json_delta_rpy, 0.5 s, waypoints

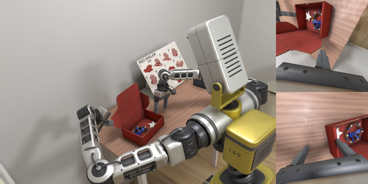R 471 -12 68, -8 27 -96, -28 92 29, 90. L 470 326 154, 33 -51 -79, -11 81 -57, 0. Base. Camera -343 607 843, 73 -43 -53, -57 -81 -12

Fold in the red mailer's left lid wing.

{"right": {"position": {"x": 0.2, "y": -1.1, "z": -13.6}, "rotation": {"roll": -0.8, "pitch": 0.2, "yaw": -0.2}}, "left": {"position": {"x": 1.5, "y": -1.5, "z": -0.6}, "rotation": {"roll": -0.1, "pitch": 0.1, "yaw": 0.0}}, "base": {"forward": 0.2, "left": 0.0, "turn_left": 0.0}}
